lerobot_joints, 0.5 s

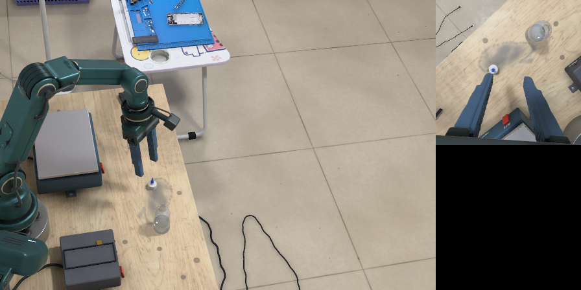R joints -24 20 97 -11 61 -106, 301 47 121, 10 -13 -99, -71 -70 2, 44. Camera 105 -969 1383, 22 62 -75, 97 -24 9
{"j1.pos": -23.5, "j2.pos": 20.1, "j3.pos": 96.9, "j4.pos": -10.5, "j5.pos": 61.3, "j6.pos": -106.0, "grip.pos": 55}

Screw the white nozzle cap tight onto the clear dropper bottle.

{"j1.pos": -19.8, "j2.pos": 33.8, "j3.pos": 86.9, "j4.pos": -0.2, "j5.pos": 59.0, "j6.pos": -123.0, "grip.pos": 55}
